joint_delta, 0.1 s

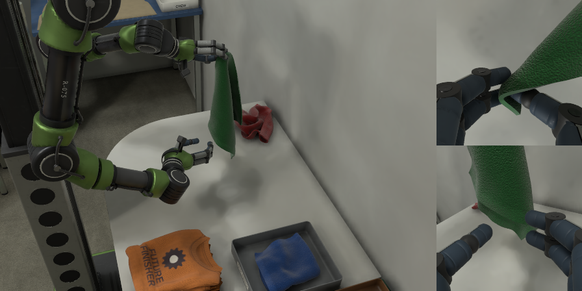R joints -6 -26 83 93 -70 -25, 355 -20 190, 79 58 -18, 59 -81 0, 33, tips 0 -26 146, 12 24 146, -12 24 146. L joints -42 -24 135 -42 -84 7, 453 80 437, 97 -17 -17, -4 59 -81, 0, tips 0 5 141, 12 -7 144, -12 -6 144. Torso joints 838. Base. Camera 61 -1103 1152, 23 72 -65, 95 -30 0

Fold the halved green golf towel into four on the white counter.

R500500500500500500499t500500500i500500500m500500500 L500500500500499499500t500479487i500519490m500516491
